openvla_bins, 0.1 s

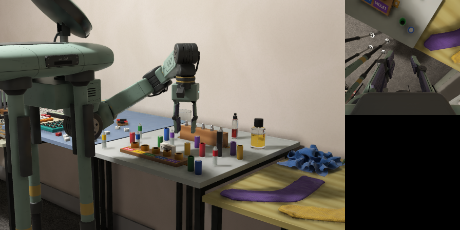R 43 41 1491, 0 98 19, 97 5 -25, 41. Base. Camera 512, 0 -98 -19

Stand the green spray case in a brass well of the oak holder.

132 135 144 128 119 126 87 128 128 128
